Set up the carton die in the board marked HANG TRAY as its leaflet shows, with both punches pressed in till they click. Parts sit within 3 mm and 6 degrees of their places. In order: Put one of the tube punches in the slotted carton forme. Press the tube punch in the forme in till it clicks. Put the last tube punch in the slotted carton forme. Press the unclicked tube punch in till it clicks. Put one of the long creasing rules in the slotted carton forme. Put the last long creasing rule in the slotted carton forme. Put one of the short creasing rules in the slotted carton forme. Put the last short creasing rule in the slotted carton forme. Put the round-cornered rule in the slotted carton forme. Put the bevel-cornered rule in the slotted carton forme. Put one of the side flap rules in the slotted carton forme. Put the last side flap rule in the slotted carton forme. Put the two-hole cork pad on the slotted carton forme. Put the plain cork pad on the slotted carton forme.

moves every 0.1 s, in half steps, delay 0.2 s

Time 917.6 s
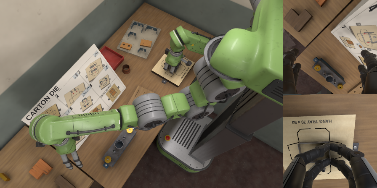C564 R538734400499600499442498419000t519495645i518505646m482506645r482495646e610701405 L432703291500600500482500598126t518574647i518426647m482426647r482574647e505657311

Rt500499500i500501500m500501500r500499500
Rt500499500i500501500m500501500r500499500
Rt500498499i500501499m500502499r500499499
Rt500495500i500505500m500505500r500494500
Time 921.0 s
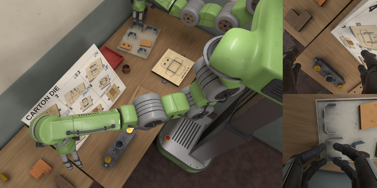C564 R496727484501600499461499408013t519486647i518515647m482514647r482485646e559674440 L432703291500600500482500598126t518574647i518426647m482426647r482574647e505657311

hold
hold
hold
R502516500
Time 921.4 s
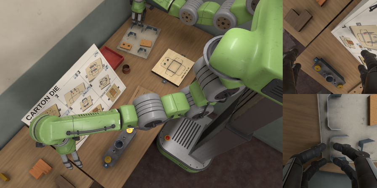C564 R495731486500600500461500408013t519486647i518515647m482514647r482485646e558674442 L433703291500600500482500598126t518574647i518426647m482426647r482574647e505657311

R502530500
R502526500
R502514498
hold
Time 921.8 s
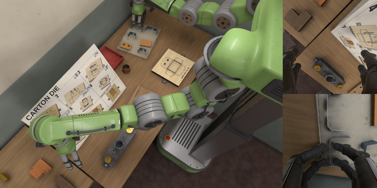C564 R494736486500600500461500408013t519486647i518515647m482514647r482485646e558675442 L432703291500600500482500598126t518574647i518426647m482426647r482574647e505657311

R504500499
hold
hold
Rt499503500i500497500m500497500r500502501
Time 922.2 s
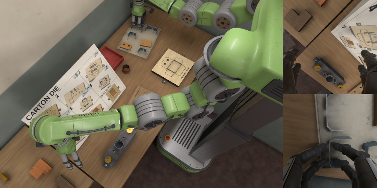C564 R494737485500600500461500408013t519486647i518515647m482514647r482485646e558676441 L432703291500600500482500598126t518574647i518426647m482426647r482574647e505657311

Rt499506500i500495500m500495500r500504500
Ri500495500m500495500r500505500
Rt500506500i500495500m500495500r500505500
Rt500505500i500495500m500495500r500505500
Ri500495500m500495500r500505500
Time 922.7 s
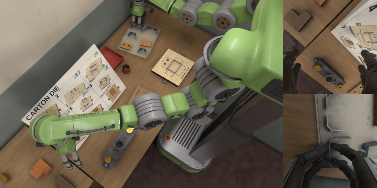C564 R494737486500600500461500408004t518491647i518511647m482510647r482489647e558676441 L432703291500600500482500598126t518574647i518426647m482426647r482574647e505657311

Rt500502499i500498499m500498499r500502499
Rt500511494i500485492m500486492r500514493
Rt500520488i500473483m500473483r500526484
Rt500525484i500465476m500466477r500533477
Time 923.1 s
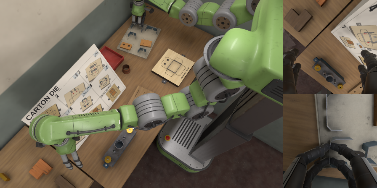C564 R494737485500600500461500408000t518494647i518508647m482507647r482492647e558676441 L432703291500600500482500598126t518574647i518426647m482426647r482574647e505657311

R504496501i500466477m500468478r500532478
R504486501r500532479
R504474499
R505460495
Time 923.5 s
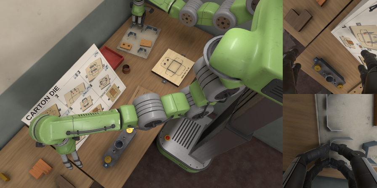C564 R494736486500600500461500408000t518496646i518506646m482505645r482494645e558676441 L432703291500600500482500598126t518574647i518426647m482426647r482574647e505657311

R509452485500496500500
R524456460500484500500
R537466434500470500500
R546482415500458500500
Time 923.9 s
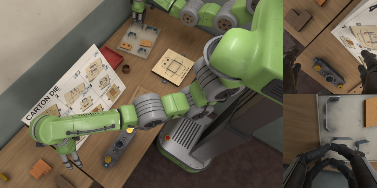C564 R495728483500600500463500407000t518496646i518506646m482505645r482494645e559675440 L432703291500600500482500598126t518574647i518426647m482426647r482574647e505657311

R550492407500448498500
R549498409498444498500
R547502413498442498500
R544502417498442498500
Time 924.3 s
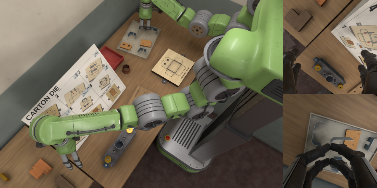C564 R505724465499600501496501400000t518496646i518506646m482505645r482494645e569681429 L433703291500600500482500598126t518574647i518426647m482426647r482574647e505657311

R544502417498442498500
R544502419498442500500
R546500415498440500500
R549500411498442498500
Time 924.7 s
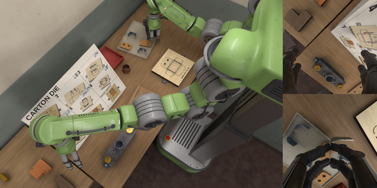C564 R514724446500600501538501407000t518496646i518506646m482505645r482494645e581684418 L432703291500600500482500598126t518574647i518426647m482426647r482574647e505657311

R549502409498444498500
R546514415498452498500
R540524426498462500500
R528534450498476500500
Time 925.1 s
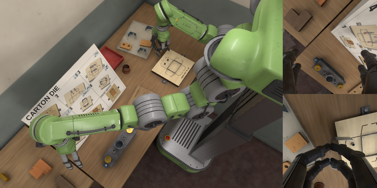C564 R524725427500600501572501431000t518496646i518506646m482505645r482494645e594684410 L433703291500600500482500598126t518574647i518426647m482426647r482574647e505657311

R517536475
R508522491498496500500
R502508498
R502500500500500500500
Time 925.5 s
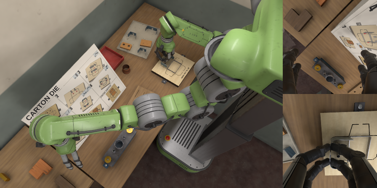C564 R529732418500600500582500443000t518496646i518506646m482505645r482494645e602688406 L433703291500600500482500598126t518574647i518426647m482426647r482574647e505657311

Rt500523486i500466477r500531480
hold
R502504500502496502500
R502508500502492502500
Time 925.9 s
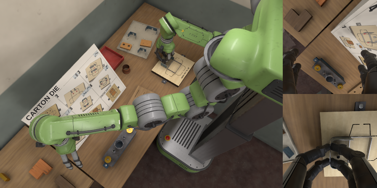C564 R528732418500600500582500443000t518496646i518506646m482505645r482494645e603688406 L432703291500600500482500598126t518574647i518426647m482426647r482574647e505657311

R502506498502494500500
R502502498
R502502498
hold
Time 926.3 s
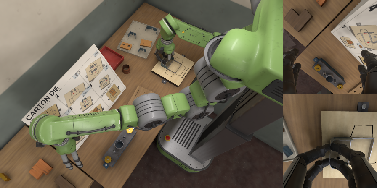C564 R528733417500600501584501446000t518496646i518506646m482505645r482494645e603689406 L432703291500600500482500598126t518574647i518426647m482426647r482574647e505657311

R502502500498500500500
R504502501498500498500
R504502501497500495500
R504502499
R504502499496500497500
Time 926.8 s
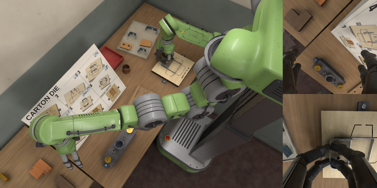C564 R528733417500600501584500446000t518496646i518506646m482505645r482494645e603689406 L433703291500600500482500598126t518574647i518426647m482426647r482574647e505657311

R506502499496500497500
R504502501
R502504500502500500500
R502502500502500502500
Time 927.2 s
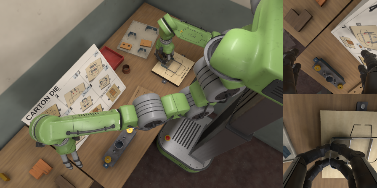C564 R528734417503600499584497446000t518496646i518506646m482505645r482494645e601688407 L432703291500600500482500598126t518574647i518426647m482426647r482574647e505657311

hold
hold
Rt500518490i500473484m500475486r500524487
Rt500506497i500490495m500491496r500509496
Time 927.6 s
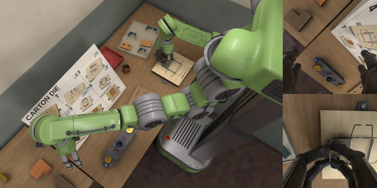C564 R528734417502600499584498446000t518496646i518506646m482505645r482494645e602689406 L432703291500600500482500598126t518574647i518426647m482426647r482574647e505657311

Rt500499500i500501500m500501500r500499500
Rt500499500i500501500
Rt500499500i500501500m500501500r500499500
Rt500498499i500501499m500501499r500498499
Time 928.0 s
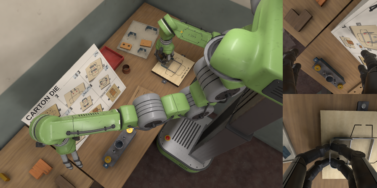C564 R528734417502600499584498446000t518494646i518507646m482506646r482493646e602689406 L432703291500600500482500598126t518574647i518426647m482426647r482574647e505657311

Rt500494500i500505500m500505500r500494500
Rt500493500i500506500m500507500r500493500
Rr500495501
Ri500502501r500498501
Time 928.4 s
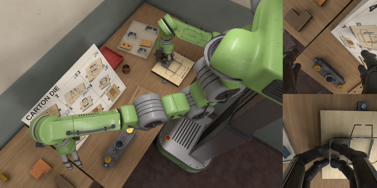C564 R528734417502600499584498446003t518491646i518510646m482508646r482490645e602689406 L432703291500600500482500598126t518574647i518426647m482426647r482574647e505657311

Rm500503501
Rm500503501
Ri500502500
R504502501m500503501
hold
R504500501m500504502
R504492501i500502501
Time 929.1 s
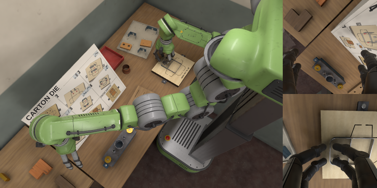C564 R528734417502600499584498446012t518486646i518514646m482513646r482485647e602689406 L432703291500600500482500598126t518574647i518426647m482426647r482574647e505657311

R504482503
R499474516500494500500i500500501m500502501
R493472535500484500500i500499500m500499500
R489480561500466500500m500498499
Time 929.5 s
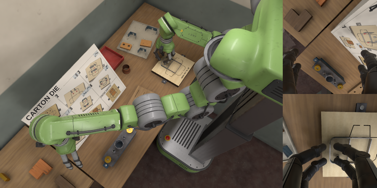C564 R528731418502600499585498447014t518486646i518516647m482516647r482485647e602688407 L432703291500600500482500598126t518574647i518426647m482426647r482574647e505657311

R483490578500446502500
R482496584500432502500
R485498581500428502500
R486498577500426502500
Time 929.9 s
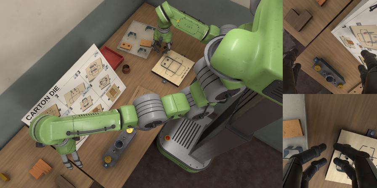C564 R525728432502600499597498475013t518486646i518515647m482515647r482485647e597683409 L432703291500600500482500598126t518574647i518426647m482426647r482574647e505657311

R487498573502426502500
R487498573502424502500
R487498573500424502500
R486498575499426504500
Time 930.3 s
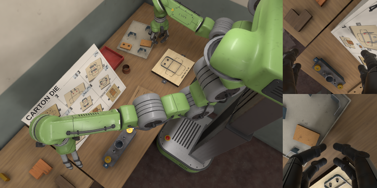C564 R521728449502600499595498531013t518486646i518515647m482515647r482485647e590679415 L432703291500600500482500598126t518574647i518426647m482426647r482574647e505657311

R485500579501426504500
R485502583502432502500
R485504581502442502500
R491510561502460502500
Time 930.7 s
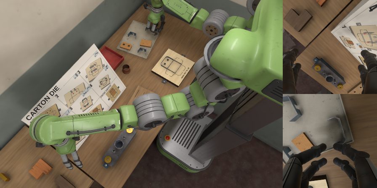C564 R518728465501600499564500577013t518486646i518515647m482515647r482485647e583674422 L432703291500600500482500598126t518574647i518426647m482426647r482574647e505657311

R495518540502476502500
R499512518
hold
hold
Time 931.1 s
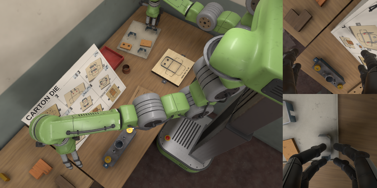C564 R515731478500600499541501591013t518486646i518515647m482515647r482485647e577672430 L432703291500600500482500598126t518574647i518426647m482426647r482574647e505657311

hold
R502516500
R502530502
R502526502
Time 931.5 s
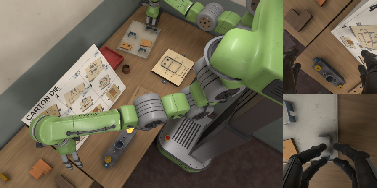C564 R515731477500600500541500591013t518486646i518515647m482515647r482485647e577672430 L433703291500600500482500598126t518574647i518426647m482426647r482574647e505657311

R502516500500500500500
hold
hold
hold
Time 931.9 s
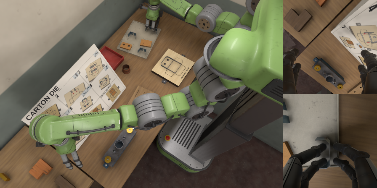C564 R515737478500600500541500591013t518486646i518515647m482515647r482485647e576674431 L432703291500600500482500598126t518574647i518426647m482426647r482574647e505657311

hold
Rt500502501i500496500m500497500r500503500
Rt500504501i500494500m500495500r500505500
Rt500504500m500495500r500505500
Rt500506500i500494500m500495500r500505500
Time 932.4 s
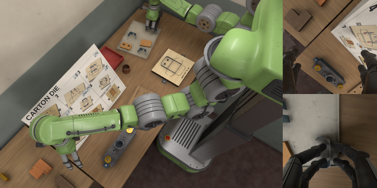C564 R515737477500600500541500591012t518486646i518514647m482514647r482486647e576674431 L433703291500600500482500598126t518574647i518426647m482426647r482574647e505657311

Rt500506500i500494500m500495500r500505500
Rt500505500m500495500r500505500
R504498501t500505497i500492496m500493497r500507497
R504488501t500514492i500478487m500480489r500520489
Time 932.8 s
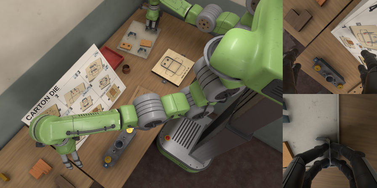C564 R515737478500600500541500591000t518492647i518508647m482508647r482492647e576674431 L432703291500600500482500598126t518574647i518426647m482426647r482574647e505657311

R504474501t500522486i500467477m500469479r500531479
R505460497t500524485i500466476m500467477r500532477
R506450491500502500500i500467477m500468478r500532478
R515440476500510500500r500531479
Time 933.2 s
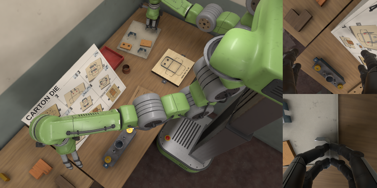C564 R515734478500600500541500591000t518494646i518505646m482506646r482494646e577673431 L432703291500600500482500598126t518574647i518426647m482426647r482574647e505657311

R524436456500520500500
R537456430500534500500
R547482413498546498500e550524448 Le498498500
R552496408498554498500
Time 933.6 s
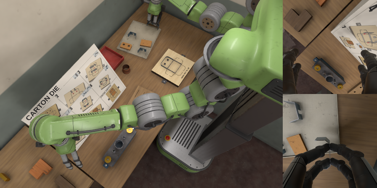C564 R517723474499600500546500589000t518495646i518505646m482505645r482495645e580670427 L432703291500600500482500598126t518574647i518426647m482426647r482574647e505657311

R549500409498560500500
R547500413498562500500
R544502417498560498500
R543502421498560498500
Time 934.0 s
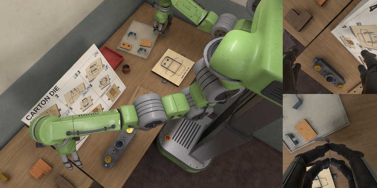C564 R527719453499600501578500563000t518495646i518505646m482505645r482495645e593675415 L433703291500600500482500598126t518574647i518426647m482426647r482574647e505657311

R543502421498560500500
R543502421496560499500
R543502421496560499500
R546502417498562498500
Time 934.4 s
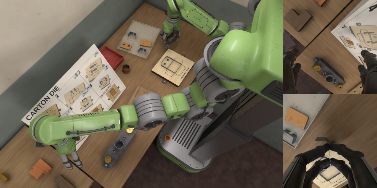C564 R536719435499600501597500522000t518495646i518505646m482505645r482495645e605679407 L432703291500600500482500598126t518574647i518426647m482426647r482574647e505657311

R547502413498560498500
R549504409498558500500
R549512409498556500500
R542534424498546498500
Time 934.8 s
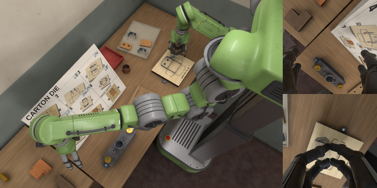C564 R545719417500600501597501477000t518495646i518505646m482505645r482495645e617682404 L433703291500600500482500598126t518574647i518426647m482426647r482574647e505657311

R531554445498534498500
R520556467498520500500
R511546484498508500500e515518505
R505526495e510500502
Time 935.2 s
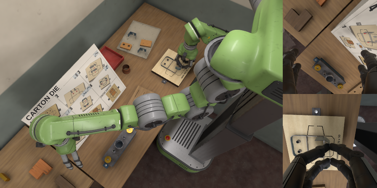C564 R554726401500600501584501446000t518495646i518505646m482505645r482495645e625690407 L433703291500600500482500598126t518574647i518426647m482426647r482574647e505657311

Re504498501
hold
hold
R502502500496500497500
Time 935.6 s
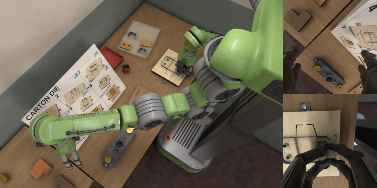C564 R554732399500600500582500443000t518495646i518505646m482505645r482495645e628693408 L432703291500600500482500598126t518574647i518426647m482426647r482574647e505657311

R502506502493500495500
R502506502495500495500
R504504503
hold
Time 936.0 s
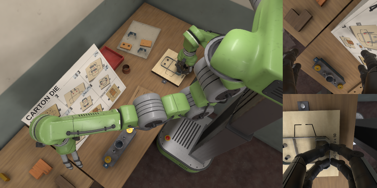C564 R554732399502600499582498443000t518495646i518505646m482505645r482495645e627693407 L433703291500600500482500598126t518574647i518426647m482426647r482574647e505657311

R506500503
R504502501502500502500
R502502500
R502502500501500504500e506496503
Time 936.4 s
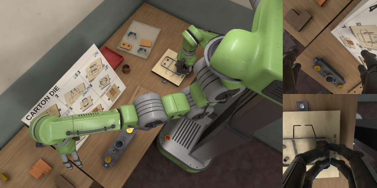C564 R555733399503600497582496443000t518495646i518505646m482505645r482495645e626692407 L432703291500600500482500598126t518574647i518426647m482426647r482574647e505657311

R502502500503500505500
R502500500503500505500
hold
R502504500
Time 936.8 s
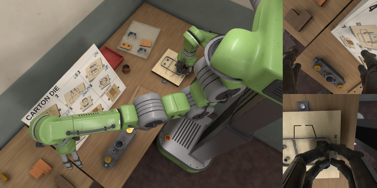C564 R554734399501600498582498443000t518495646i518505646m482505645r482495645e628692407 L433703291500600500482500598126t518574647i518426647m482426647r482574647e505657311

R504510501
R504508501498500500500
hold
hold
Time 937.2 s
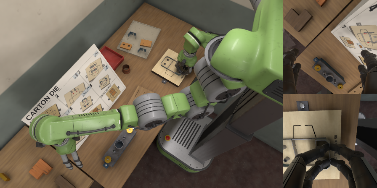C564 R555735399500600500582500443000t518495646i518505646m482505645r482495645e629693407 L433703291500600500482500598126t518574647i518426647m482426647r482574647e505657311

hold
Rt500512494i500481490m500483491r500517491
Rt500501500i500499500m500499500r500501500
Rt500499500i500501500m500501500r500499500
Rt500499500i500501500m500501500r500499500
Rt500498499i500501499m500501499r500499499
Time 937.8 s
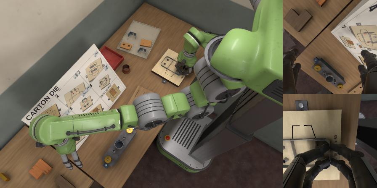C564 R555735399500600499582499443000t518494646i518506646m482506646r482494646e628693407 L432703291500600500482500598126t518574647i518426647m482426647r482574647e505657311

Rt500498499i500502499m500502499r500498499
Rt500494500i500507500m500506500r500494500
Rr500494501
hold
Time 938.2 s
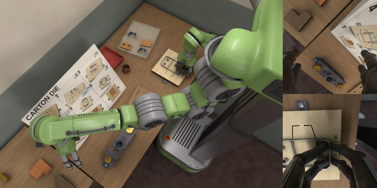C564 R555735399500600499582499443001t518491646i518508646m482508646r482492646e628693407 L432703291500600500482500598126t518574647i518426647m482426647r482574647e505657311

Ri500502500
hold
hold
R502490500
R502478500
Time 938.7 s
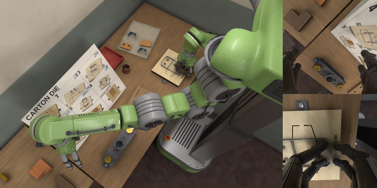C564 R555735399500600499582499443012t518486646i518514647m482514646r482486646e628693407 L432703291500600500482500598126t518574647i518426647m482426647r482574647e505657311

R500466502
R494458509500498500500
R478456529500488500500
R459460547502476500500
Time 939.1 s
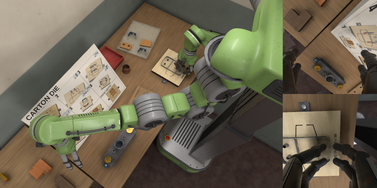C564 R554731399500600499582499443012t518486646i518515646m482514646r482486646e628691407 L432703291500600500482500598126t518574647i518426647m482426647r482574647e505657311

R442476562502462500500
R434492571500452500500
R431498575500446502500
R432498571502442502500
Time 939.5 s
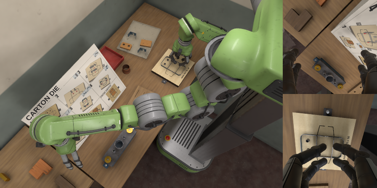C564 R546723408501600499591499458012t518486646i518515646m482514646r482486646e618685405 L433703291500600500482500598126t518574647i518426647m482426647r482574647e505657311

R434498569502440502500
R439498566502440502500
R439500564501438504500
R439500564501438504500
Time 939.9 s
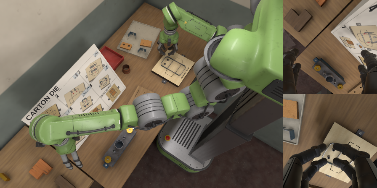C564 R530723424502600499600498499012t518486646i518515646m482514646r482486646e602681407 L432703291500600500482500598126t518574647i518426647m482426647r482574647e505657311

R439498564501440504500
R437498566502440502500
R437500568502440502500
R432500569501440504500
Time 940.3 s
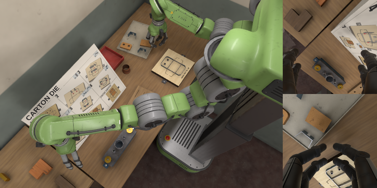C564 R517723438501600499590500543012t518486646i518515646m482514646r482486646e587677413 L433703291500600500482500598126t518574647i518426647m482426647r482574647e505657311

R430500572501442504500
R432502573502446502500
R439514564502456502500
R450528552501466504500
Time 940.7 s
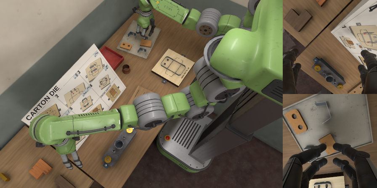C564 R502723453501600499562500578012t518486646i518515646m482514646r482486646e571671422 L432703291500600500482500598126t518574647i518426647m482426647r482574647e505657311

R468536533501480504500
R485534516502490502500
R495522505
R500506500
